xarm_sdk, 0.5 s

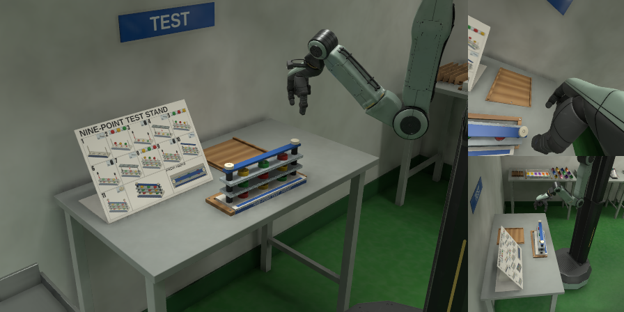R 448 -71 279, 0 -1 -100, 61 -79 0, 46, tips 19 11 149, 20 100 150, 8 52 90, -13 48 80. Base. Camera 25 1521 863, 34 -84 -43, -93 -38 0
arm.set_servo_cartesian([447.9, -70.9, 279.1, 179.9, 0.3, 37.9])
arm.set_gripper_position(337)
arm.move_thumb(19.0, 11.4, 148.6)
arm.move_index(19.6, 100.1, 150.0)
arm.move_middle(7.9, 52.2, 89.7)
arm.move_ring(-13.4, 48.0, 79.8)
base.move(0.0, 0.0, 0.0)

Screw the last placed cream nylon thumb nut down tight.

arm.set_servo_cartesian([447.9, -70.9, 281.5, 179.9, 0.3, 37.9])
arm.move_thumb(19.1, 11.1, 148.6)
arm.move_index(19.6, 100.3, 150.0)
arm.move_middle(7.9, 52.4, 89.5)
arm.move_ring(-13.4, 48.3, 79.1)
